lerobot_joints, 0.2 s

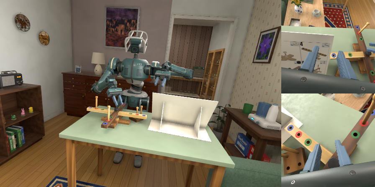R joints 43 16 -42 99 -138 73 2, 550 5 933, 48 53 -70, 74 -67 0, 32. L joints 84 81 -69 132 -112 63 43, 466 274 1092, 74 -19 -64, -25 -97 0, 42. Torso joints 385. Base. Camera 1491 283 1264, -96 -13 -24, -16 98 9
{"right_j1.pos": 42.7, "right_j2.pos": 16.4, "right_j3.pos": -41.7, "right_j4.pos": 99.1, "right_j5.pos": -138.5, "right_j6.pos": 72.8, "right_j7.pos": 2.2, "right_grip.pos": 29, "left_j1.pos": 83.8, "left_j2.pos": 81.1, "left_j3.pos": -68.6, "left_j4.pos": 132.4, "left_j5.pos": -112.3, "left_j6.pos": 62.5, "left_j7.pos": 42.6, "left_grip.pos": 38, "t1.pos": 385.5, "forward.pos": 0.0, "left.pos": 0.0, "turn_left.pos": 0.0}

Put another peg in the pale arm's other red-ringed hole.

{"right_j1.pos": 40.9, "right_j2.pos": 14.3, "right_j3.pos": -45.4, "right_j4.pos": 103.7, "right_j5.pos": -139.3, "right_j6.pos": 73.9, "right_j7.pos": 3.4, "right_grip.pos": 29, "left_j1.pos": 83.8, "left_j2.pos": 81.1, "left_j3.pos": -68.6, "left_j4.pos": 132.5, "left_j5.pos": -112.3, "left_j6.pos": 62.5, "left_j7.pos": 42.6, "left_grip.pos": 38, "t1.pos": 385.5, "forward.pos": -0.1, "left.pos": 0.1, "turn_left.pos": 0.0}
